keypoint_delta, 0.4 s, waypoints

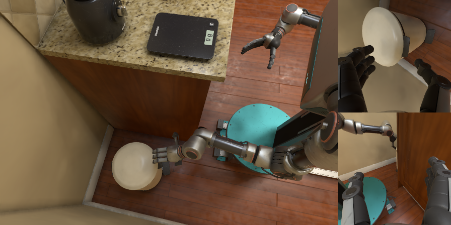R 393 865 626, -67 18 -73, -74 -3 67, 126, tips 0 -75 145, 23 74 147, 0 74 147, -23 74 147. L -74 1020 166, -60 80 -3, 80 60 5, 83, tips 0 51 145, 23 -49 147, 0 -49 147, -23 -49 147. Base. Camera 1477, -4 93 37, 100 5 0

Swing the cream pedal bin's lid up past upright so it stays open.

R500501500 L498551501471490497492479498t500500500i500499500m500499500r500499500
